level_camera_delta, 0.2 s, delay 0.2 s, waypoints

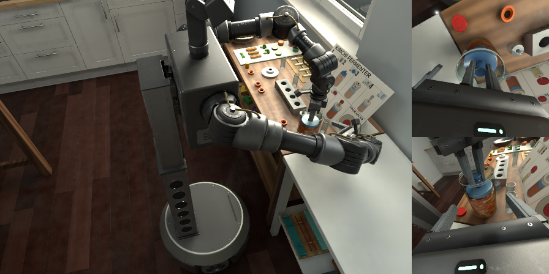R 477 974 896, -52 31 79, 83 0 55, 110. L 430 960 965, 0 100 0, 37 0 93, 23. Base. Camera 1099, -4 74 67, 100 5 0

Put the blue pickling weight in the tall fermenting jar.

R500500500500501501500 L500501500500500500508 B500500500
